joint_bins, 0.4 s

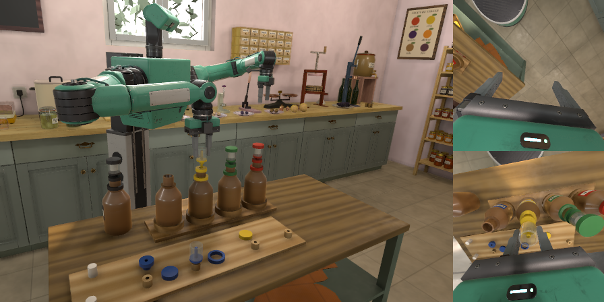R joints 85 64 -83 126 -90 93 -84, 461 -285 265, 0 0 -100, 56 83 0, 36. L joints 117 74 -101 118 104 -100 45, 462 384 381, 0 0 -100, 0 100 0, 110. Torso joints 666. Base. Camera 929 -1141 578, -38 87 -30, 91 41 4

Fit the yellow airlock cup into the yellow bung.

122 128 125 128 122 123 127 61 128 128 128 128 128 128 128 255 128 128 128 128
